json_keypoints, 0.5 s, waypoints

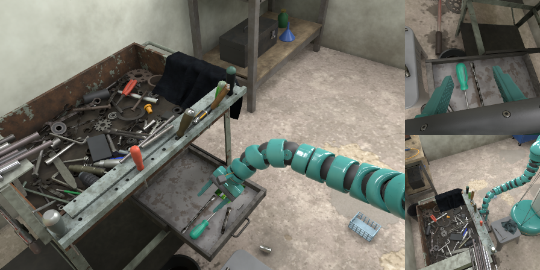R 727 -23 191, 38 59 -71, 89 -3 46, 64. Camera 261 434 1136, 51 -51 -69, -76 -65 -8
{"arm": {"points": [680.9, -93.5, 276.5, 689.5, -21.9, 171.7, 764.5, -24.3, 210.2]}}

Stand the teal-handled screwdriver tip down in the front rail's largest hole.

{"arm": {"points": [680.6, -93.2, 171.0, 689.1, -21.5, 66.2, 764.2, -24.0, 104.7]}}
